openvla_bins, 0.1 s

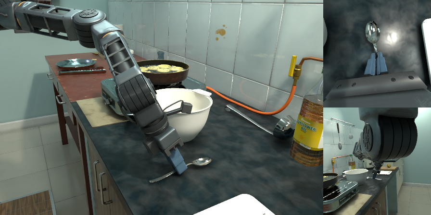R 45 152 657, 44 81 38, 45 16 -88, 7. Camera 410, 1 -92 -38

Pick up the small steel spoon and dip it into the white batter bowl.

128 124 126 128 128 128 11
